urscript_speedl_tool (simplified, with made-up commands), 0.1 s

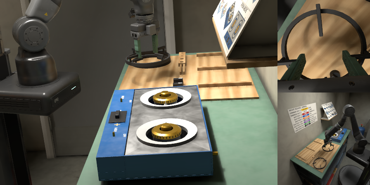R -6 472 1763, 0 100 0, 77 0 63, 74. Base. Camera 1416, -3 34 94, 100 8 0

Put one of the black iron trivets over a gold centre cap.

speedl(in_tool([-0.175, -0.131, -0.074, 0.00, 0.00, 0.00]), a=5)
rq_move(0)
set_base([0.000, 0.000, 0.00])
